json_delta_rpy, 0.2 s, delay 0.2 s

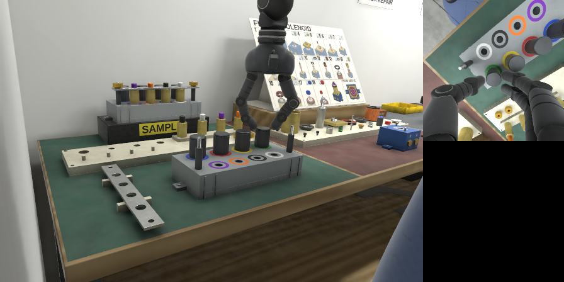R 592 -98 113, 0 0 -100, 64 77 0, 32, tips 0 -29 176, 15 25 177, -15 27 178. Base. Camera 55 386 268, 81 -51 -28, -52 -85 4

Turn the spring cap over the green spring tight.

{"arm": {"position": {"x": 0.8, "y": -0.3, "z": -0.1}, "rotation": {"roll": 0.1, "pitch": 0.0, "yaw": 20.9}, "grip": 0.22}}
